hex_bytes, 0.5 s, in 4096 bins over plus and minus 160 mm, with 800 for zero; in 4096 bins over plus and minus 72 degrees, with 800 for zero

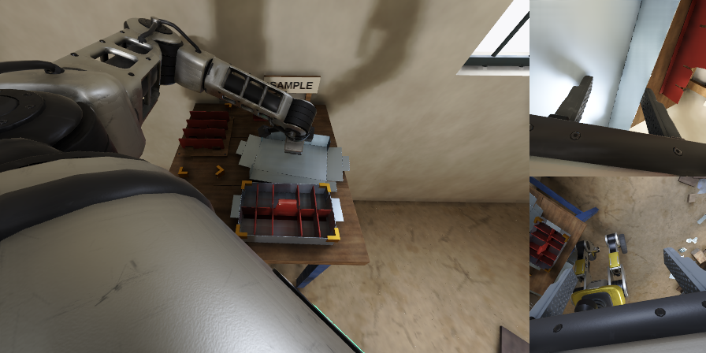R 354 5 7, 0 100 0, 74 0 -67, 110. L 96 431 458, 12 83 55, 17 -56 81, 61. Base. Head 42 54. Camera 464, 0 81 59, 100 0 0

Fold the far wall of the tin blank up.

8008008008008008000007EF92067782A7FF7A072A800800800800800
